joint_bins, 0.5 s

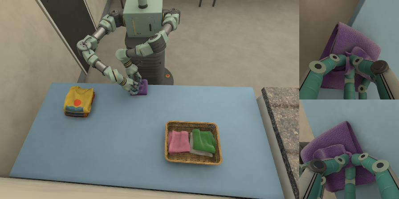R joints 94 27 -106 86 -80 69 -95, 520 -39 843, -14 46 -88, 52 -72 -46, 4, tips 0 -7 146, 8 6 147, -10 8 144. L joints 102 -11 -114 98 -131 115 134, 440 -28 843, 33 44 -83, 32 78 54, 4, tips 0 6 147, 8 -8 148, -11 -6 147. Torso joints 280. Base. Camera 1155 174 1835, -49 -10 -87, -7 99 -7

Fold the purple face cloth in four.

125 128 128 127 127 126 128 73 128 128 128 128 128 128 128 128 128 126 127 127 127 127 127 129 80 128 128 128 128 128 128 128 128 128 128 128 128 128
